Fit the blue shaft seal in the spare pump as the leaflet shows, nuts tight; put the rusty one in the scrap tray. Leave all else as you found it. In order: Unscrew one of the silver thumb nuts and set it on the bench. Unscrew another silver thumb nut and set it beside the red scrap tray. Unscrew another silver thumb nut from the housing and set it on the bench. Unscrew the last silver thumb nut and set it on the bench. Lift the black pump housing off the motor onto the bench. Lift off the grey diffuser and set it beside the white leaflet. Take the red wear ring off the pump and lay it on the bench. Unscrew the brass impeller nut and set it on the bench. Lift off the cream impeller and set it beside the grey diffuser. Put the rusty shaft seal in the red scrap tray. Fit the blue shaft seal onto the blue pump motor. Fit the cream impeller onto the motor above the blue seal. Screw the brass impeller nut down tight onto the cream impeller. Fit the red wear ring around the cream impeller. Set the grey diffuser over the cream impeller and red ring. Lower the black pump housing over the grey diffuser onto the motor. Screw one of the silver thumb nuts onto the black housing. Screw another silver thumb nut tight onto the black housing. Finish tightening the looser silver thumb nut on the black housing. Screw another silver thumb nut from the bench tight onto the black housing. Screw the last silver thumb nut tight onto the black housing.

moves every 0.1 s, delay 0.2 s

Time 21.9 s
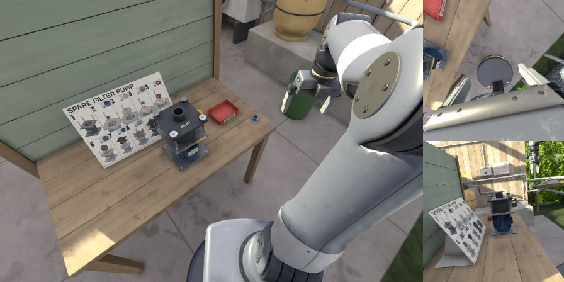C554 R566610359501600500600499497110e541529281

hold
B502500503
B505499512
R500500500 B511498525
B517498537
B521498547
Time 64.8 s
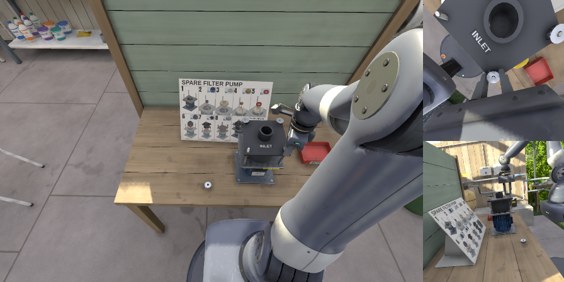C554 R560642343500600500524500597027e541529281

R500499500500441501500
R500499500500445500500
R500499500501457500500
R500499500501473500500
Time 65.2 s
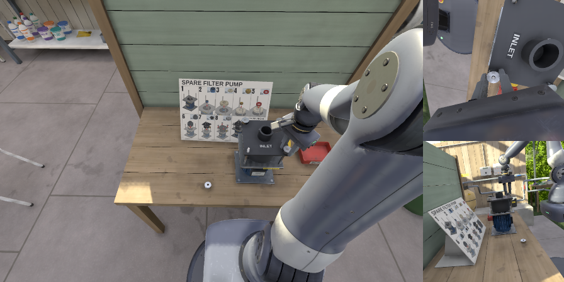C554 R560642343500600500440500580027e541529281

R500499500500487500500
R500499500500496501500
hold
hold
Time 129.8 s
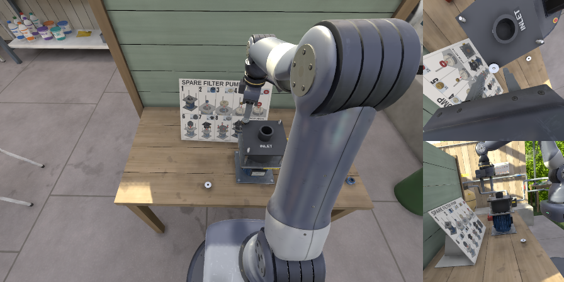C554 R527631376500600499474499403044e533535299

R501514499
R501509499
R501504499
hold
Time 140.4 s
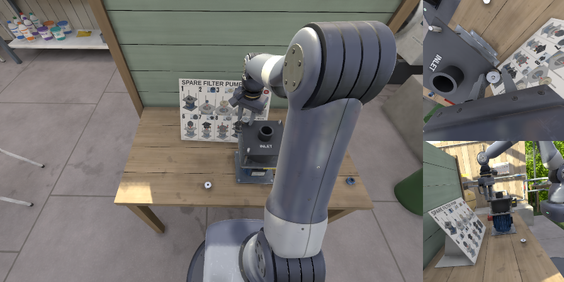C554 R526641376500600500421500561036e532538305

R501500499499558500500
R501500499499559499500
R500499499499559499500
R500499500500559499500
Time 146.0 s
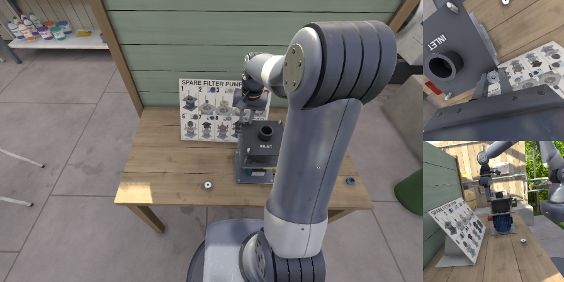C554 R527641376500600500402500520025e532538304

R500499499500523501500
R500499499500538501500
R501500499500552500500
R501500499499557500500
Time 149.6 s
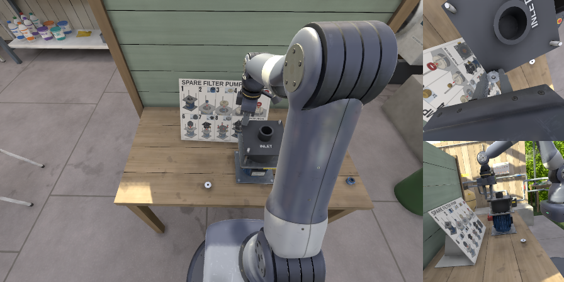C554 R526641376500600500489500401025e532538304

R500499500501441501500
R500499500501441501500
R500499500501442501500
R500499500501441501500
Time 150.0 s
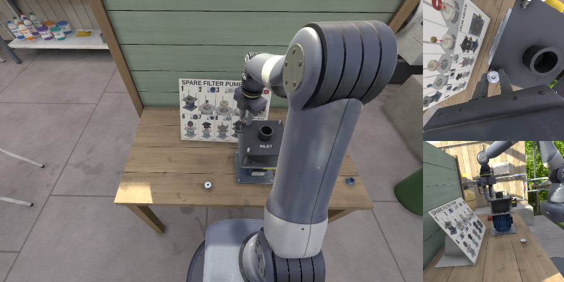C554 R526641376500600500570500429025e532538304

R500499500501441502500
R500499500501441502500
R500499500501441502500
R500499500501441502500
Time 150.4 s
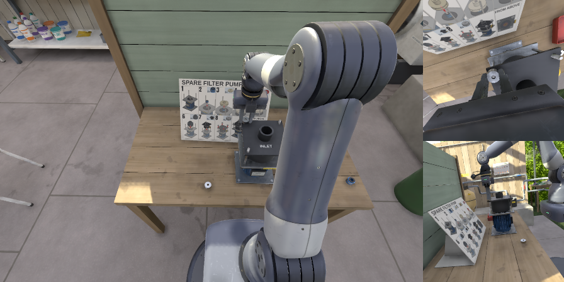C554 R526641376500600500600500510025e532538304

R500499500501441502500
R499499500501441501500
R499499500501441501500
R499499500500441501500
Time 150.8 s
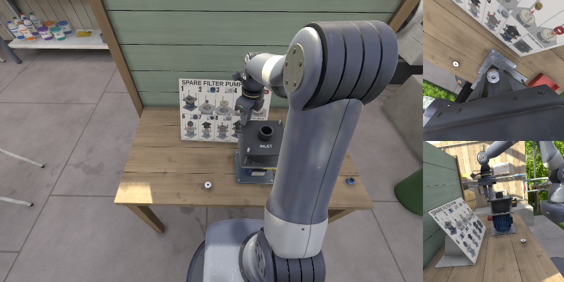C554 R527641376500600500555500584025e532537304

R499499500501441501500
R499499500501442502500
R499499499500441502500
R499499499501441501500
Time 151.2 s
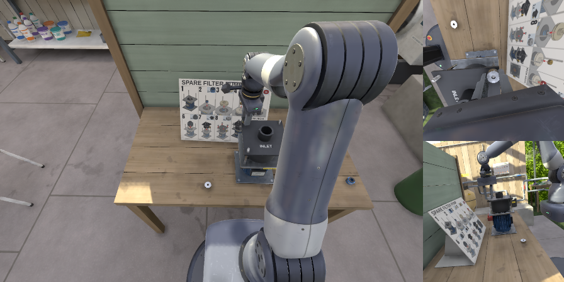C554 R526641376500600500469500595025e532537304

R500499499501443501500
R500499499500456501500
R500499499500471501500
R499499499500485501500
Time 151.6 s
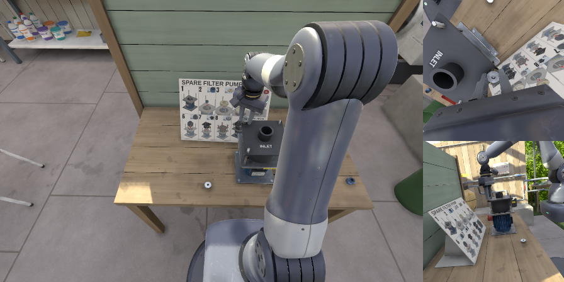C554 R527641376500600500408500539025e532537304

hold
hold
R500499499500510501511
R500499499500523501500
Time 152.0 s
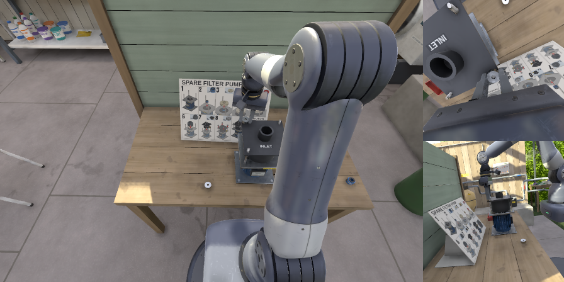C554 R526641376500600500402500521025e532537304

R500499499500539501500
R500500499500552500500
R501500499499557500500
R501500499499559500500
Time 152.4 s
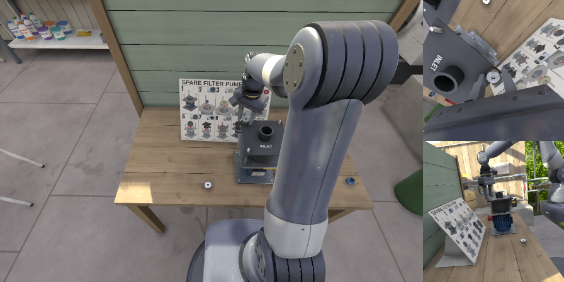C554 R526641376499600500420499560036e532537304

R501500500499559500500
R500500499499559499500
R500499499500558499500
R500499499500558500500
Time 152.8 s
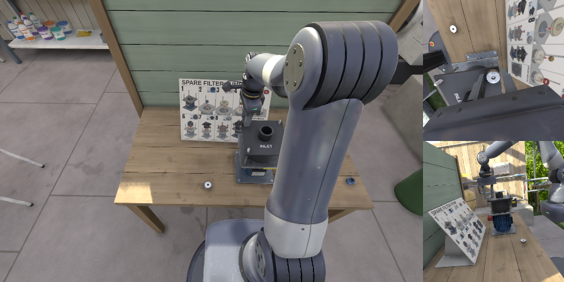C554 R526641376499600500498500600036e532537304

R501499499499558500500
R501500499499558500500
R500500500500558500500
R500499500499558500500
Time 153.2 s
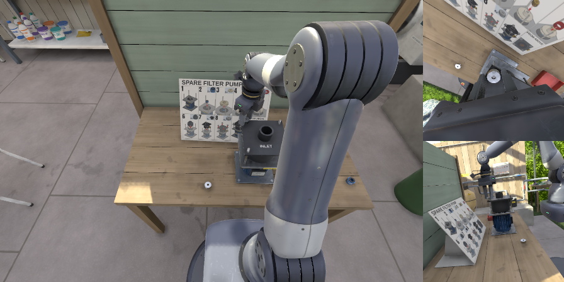C554 R526641376499600500577501564036e532537304

R501499499499559500500
R501500499499559499500
R500500499499558499500
R500500499500558500500
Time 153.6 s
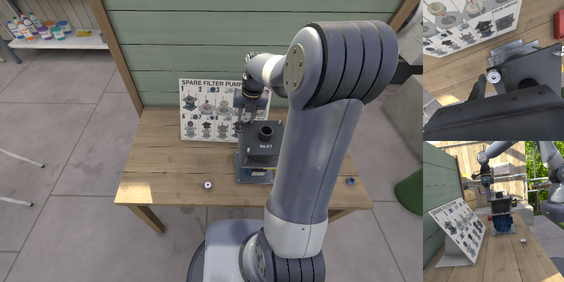C554 R526641376499600500598501481036e532537304

R501499499500559500500
R501499499499559500500
R500500500499559500500
R500500500500556499500
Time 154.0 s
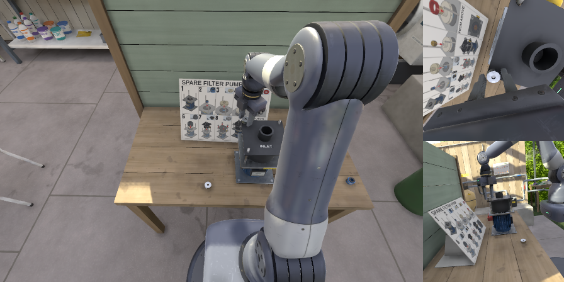C554 R526641376499600500547500412036e532537304

R501499499500543499500
R501499499500527500464
R500499499500505500500
R500499499500483500500
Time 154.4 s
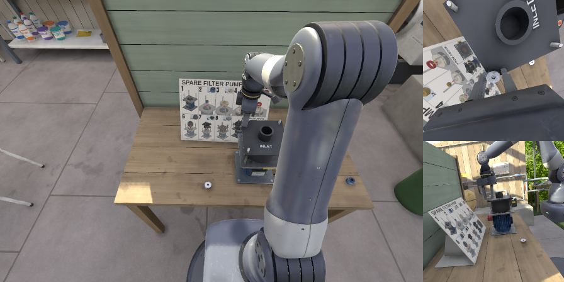C554 R526641376500600500476500403036e532537304

R500499499500463501500
R500499499501449501500
R500499500501443501500
R500499500501441501500
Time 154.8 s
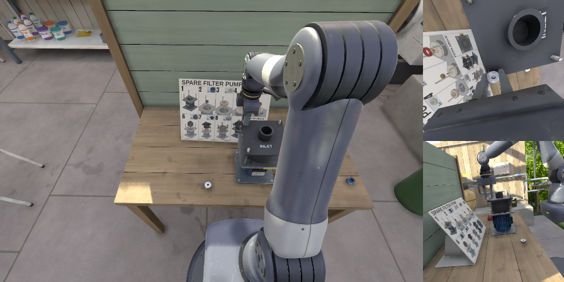C554 R526641376499600500511500401025e532537304

R500499500501441501500
R500499500501441501500
R500498500501441501500
R500498500501441501500
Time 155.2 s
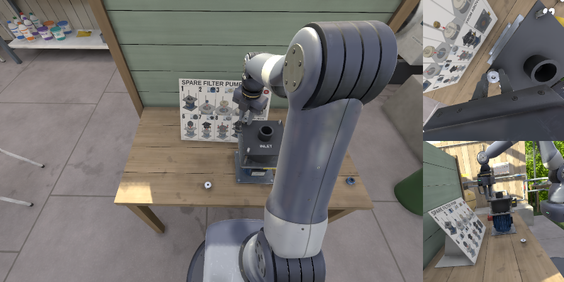C554 R526641376500600500584500446025e532538304

R500498500501442502500
R500498500501441502500
R500498500501442502500
R499498500501442502500
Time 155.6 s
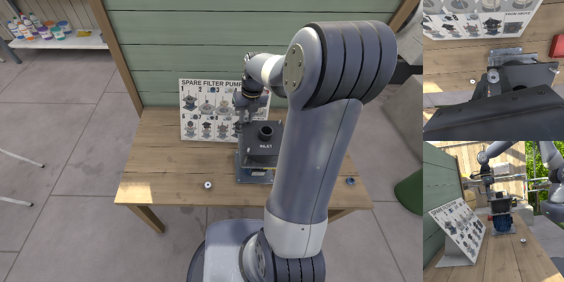C554 R527641376500600500595500532025e532537304

R499498500501440502500
R499497500501440502500
R499497500501442502500
R499497500501441501500
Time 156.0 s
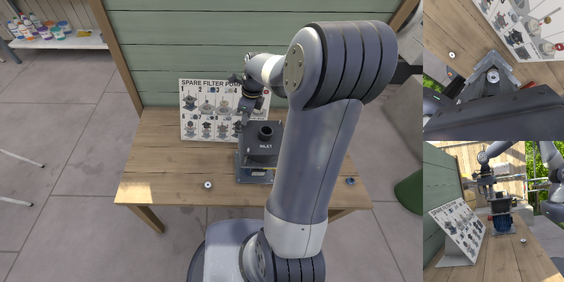C554 R527641376500600500535500594025e532537304

R499497500501442501500
R499497499500441501500
R499497499501441501500
R500498499501444501500
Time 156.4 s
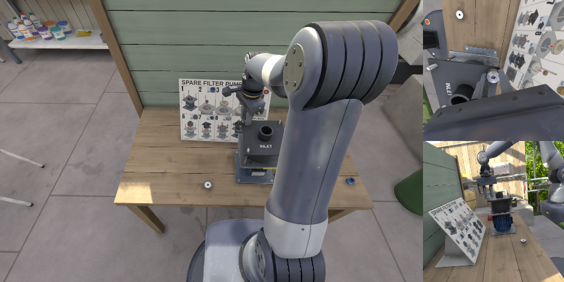C554 R526641376500600500448500586025e532537304

R500499499500455501500
R500499499500470501500
R500499499500485500500
R500499499
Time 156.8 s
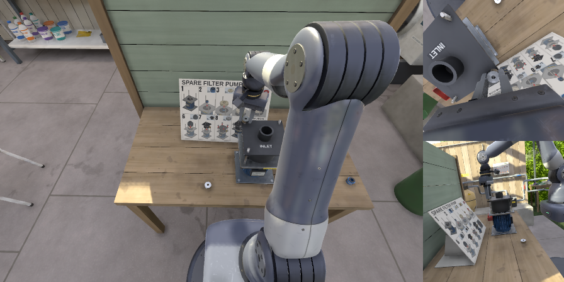C554 R526640376499600500404500529025e532537304

hold
hold
R500493499500500501500
R500485499
R500475499500501500500
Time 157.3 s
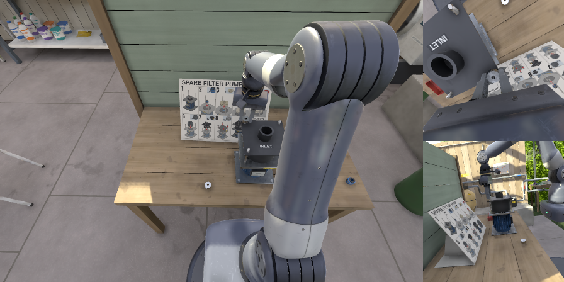C554 R526640376500600500402500521025e532537304

R499470498500502500500
R493479493500506500500
R484494487500512500500
R474511481500522500500
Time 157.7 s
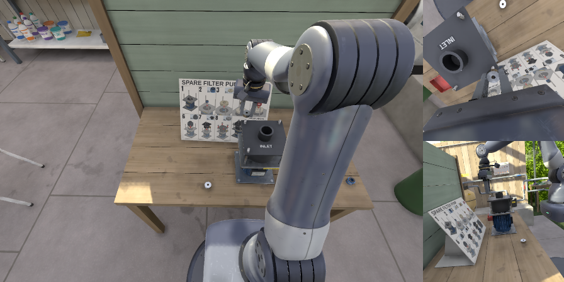C554 R526630376499600500402499522025e533535300

R467524476500531500500
R465532475499537500500
R465537475499541500500
R468539476500542500500
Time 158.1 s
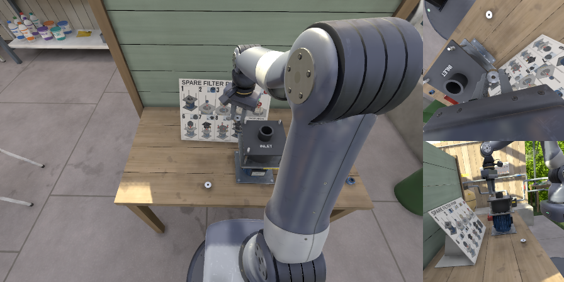C554 R516634368499600500414499551025e529534295

R470540477500542500500
R471542479500542500500
R472545480499540500500
R478545484499533500500
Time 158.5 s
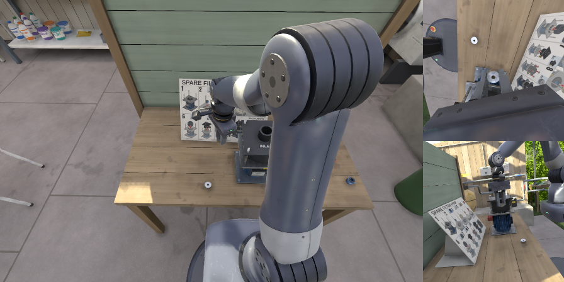C554 R501651358500600500460499592025e522536298

R484547488500527500500
R492550494501515501500
R498552498500505501500
R501551499
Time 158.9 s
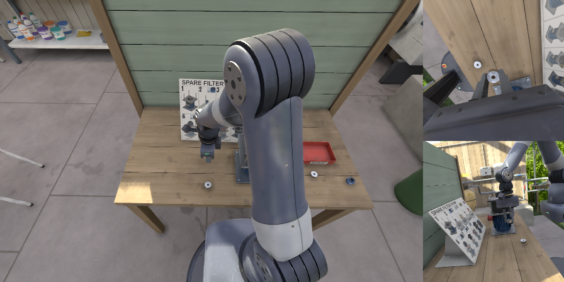C554 R491672351500600500511500599025e512543308

R501547500
R501534500
R501520500
R501510499
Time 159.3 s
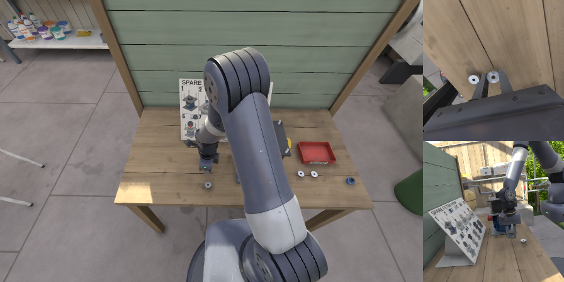C554 R490695350499600499515501599025e505557322

R501506499
hold
hold
R500500500
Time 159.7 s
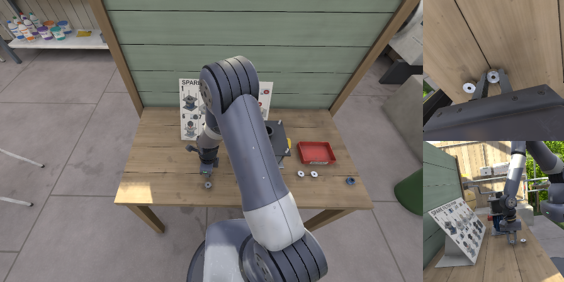C554 R490702350499600500515500599025e503562326

R500499500500500500519
hold
R501499499
hold
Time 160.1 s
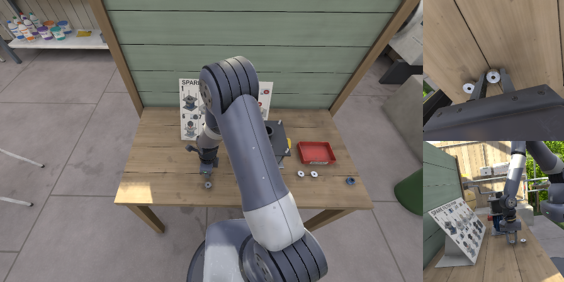C554 R490701350499600500515500599036e503562326

R501497499500500500528
R501489499
R501478499500501500500
R502463499500506500500
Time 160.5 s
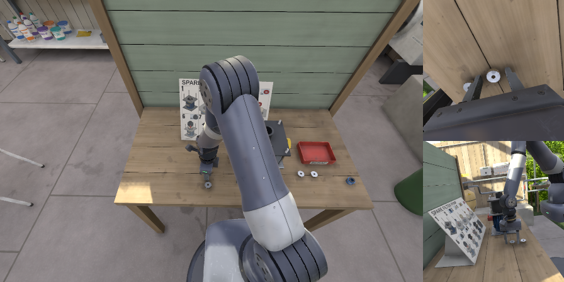C554 R490701350499600500515500599058e503562326

R504451500500511500500
R507445500500515500500
R510444501500518500500
R514444502500520500500
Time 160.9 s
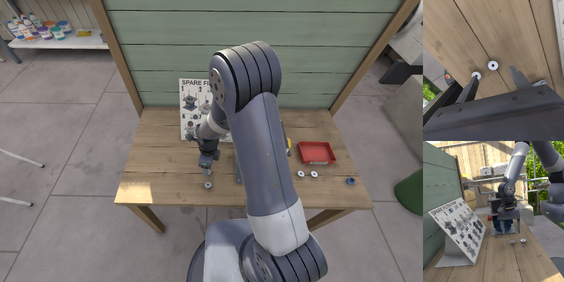C554 R491683350499600500526500596072e508551317

R517445502500521500500
R522446503499523500500
R526448503499523500500
R529451504500523500500
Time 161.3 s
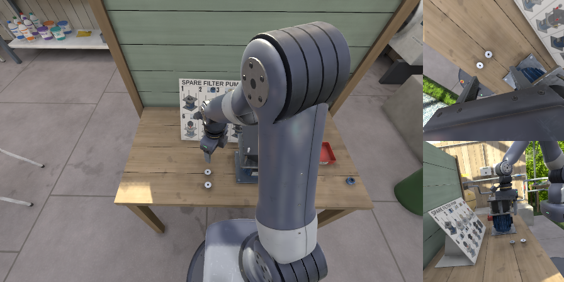C554 R497658352499600501555500583072e519537301

R533453505500523499500
R537457506499522499500
R542460507499522500500
R545466507500521500500
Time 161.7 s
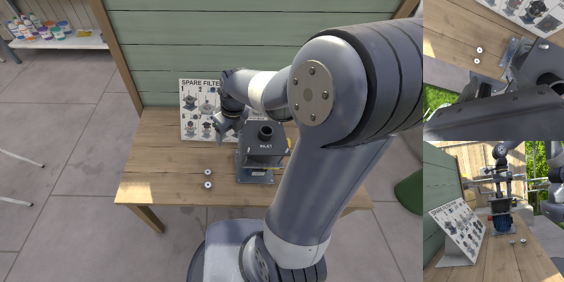C554 R511636354499600500581500559072e528531287

R549471508500520499500
R550481508500517499500
R547491507500513500500
R533506505500509500500
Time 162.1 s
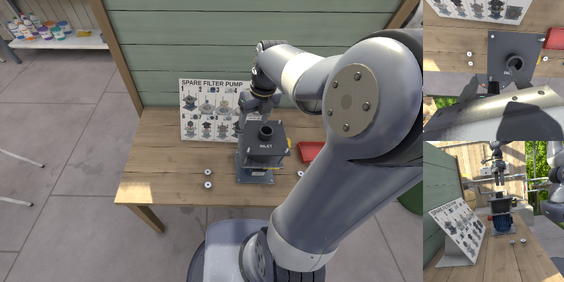C554 R531622358499600500595501531072e534529280

R517520503500505499500
R506534501500502499500
R501540500
R500534500500500500500
